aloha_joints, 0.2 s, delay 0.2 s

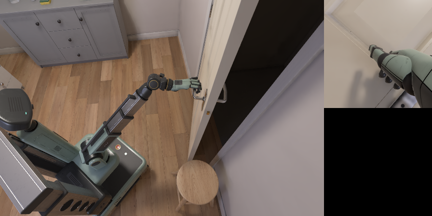R joints 23 130 125 125 -38 -62 23, 638 -368 962, 29 -57 -77, 50 -60 63, 0, tips 64 95 80, 23 81 105, 4 84 111, -13 78 106. Torso joints 127. Camera 100 -618 1764, 38 35 -86, 63 -78 -4
[0.400, 2.261, 0.125, 0.125, -0.660, -1.080, 0.396, 0.00, 0.064, 0.095, 0.080, 0.023, 0.081, 0.105, 0.004, 0.084, 0.111, -0.013, 0.078, 0.106, 0.127]

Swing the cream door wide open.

[0.178, 2.322, 0.105, 0.105, -0.901, -1.282, 0.544, 0.00, 0.064, 0.096, 0.080, 0.023, 0.080, 0.105, 0.004, 0.084, 0.111, -0.013, 0.078, 0.106, 0.127]
